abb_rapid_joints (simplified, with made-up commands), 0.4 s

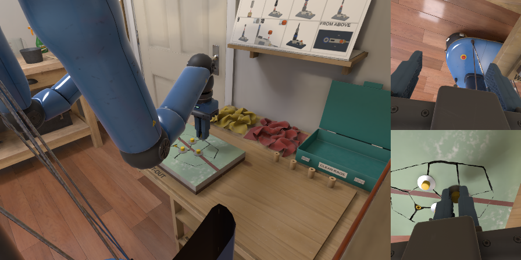R joints -16 11 99 0 -109 14, 480 -99 903, 0 0 -100, 4 -100 0, 12. L joints 8 -3 117 0 -114 -8, 400 260 911, 0 0 -100, 0 -100 0, 94. Torso joints 741. Base. Camera -60 -523 1318, 66 56 -50, 63 -78 -4
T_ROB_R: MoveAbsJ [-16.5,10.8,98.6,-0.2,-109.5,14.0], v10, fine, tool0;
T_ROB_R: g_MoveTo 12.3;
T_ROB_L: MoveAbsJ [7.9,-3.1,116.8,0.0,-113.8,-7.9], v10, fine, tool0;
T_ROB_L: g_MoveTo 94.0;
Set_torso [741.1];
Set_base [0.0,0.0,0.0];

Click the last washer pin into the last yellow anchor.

T_ROB_R: MoveAbsJ [-28.5,9.3,100.5,0.2,-109.9,26.2], v300, fine, tool0;
T_ROB_R: g_MoveTo 0.3;
T_ROB_L: MoveAbsJ [7.8,-3.1,116.8,0.0,-113.7,-7.8], v10, fine, tool0;
Set_base [-0.1,0.0,0.0];
